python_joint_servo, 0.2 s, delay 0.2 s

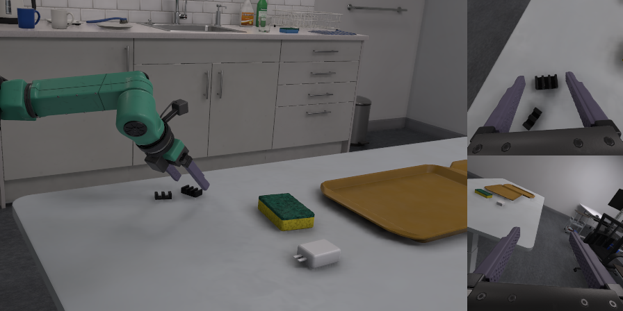R joints -36 14 66 115 -57 84 -92, 299 -352 255, 81 58 -7, 57 -76 31, 80. L joints -13 51 20 100 -164 73 57, 434 534 34, 36 60 -72, 86 -52 0, 66. Torso joints 686. Camera 571 -511 426, -5 95 -30, 100 7 6
right.servo_j([-0.623, 0.239, 1.147, 2.006, -0.987, 1.461, -1.600])
right.gripper.move(0.080)
left.servo_j([-0.233, 0.886, 0.355, 1.748, -2.854, 1.274, 0.994])
left.gripper.move(0.066)
torso.move(0.686)

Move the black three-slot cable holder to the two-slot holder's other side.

right.servo_j([-0.622, 0.235, 1.142, 2.002, -0.989, 1.463, -1.608])
left.servo_j([-0.210, 0.893, 0.297, 1.683, -2.863, 1.219, 1.019])
torso.move(0.688)
